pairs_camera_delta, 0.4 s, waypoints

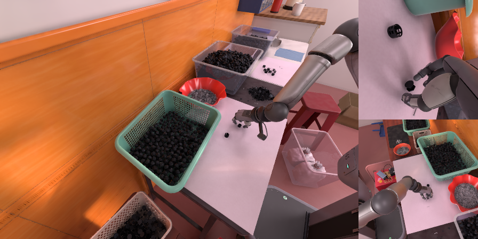R 282 23 731, 20 45 87, -82 -41 40, 17, tips 13 19 104, 13 60 105, 5 37 62, -8 34 55. Camera 556, 0 -70 -71

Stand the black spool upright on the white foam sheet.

position x=+1 y=-3 z=+1 rotation rx=-23.0 ry=-10.9 rz=+11.8 grip=-1 thumb thumb_x=+0 thumb_y=+0 thumb_z=+0 index index_x=+0 index_y=-1 index_z=+0 middle middle_x=+0 middle_y=+0 middle_z=+0 ring ring_x=+0 ring_y=+0 ring_z=+0
